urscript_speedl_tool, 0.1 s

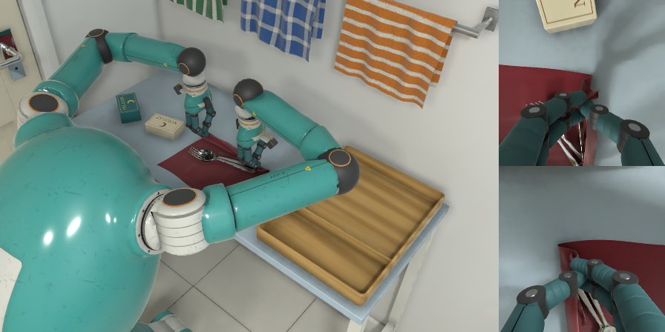R 19 915 1001, 7 99 8, -66 10 -75, 0, tips 0 -1 143, 12 -4 144, -12 -1 145. L -124 907 1126, 7 100 7, 65 -10 75, 0, tips 0 6 145, 12 -3 147, -12 -3 147. Base. Camera 966, 1 68 73, 100 -1 0

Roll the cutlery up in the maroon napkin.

speedl(in_tool([-0.007, 0.038, 0.008, 0.12, -0.01, 0.01]), a=5) # right
rq_move(255) # right
set_thumb([0.000, -0.189, 0.117]) # right
set_index([0.000, 0.165, 0.085]) # right
set_middle([0.000, 0.175, 0.086]) # right
speedl(in_tool([0.003, -0.036, 0.000, 0.00, 0.00, 0.00]), a=5) # left
rq_move(255) # left
set_thumb([0.000, 0.000, 0.000]) # left
set_index([0.000, 0.000, 0.000]) # left
set_middle([0.000, 0.000, 0.000]) # left
set_base([0.000, 0.000, 0.00])
